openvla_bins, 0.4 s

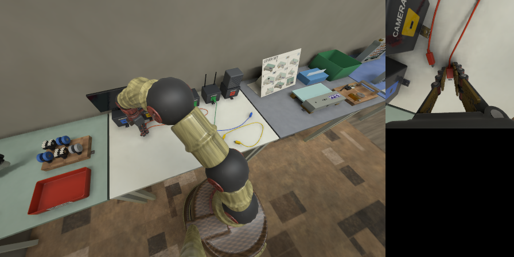R -321 20 842, 0 55 84, 77 53 -35, 18. Base. Camera 745, 1 -54 -84

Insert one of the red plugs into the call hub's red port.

166 96 105 129 155 171 16 128 128 128
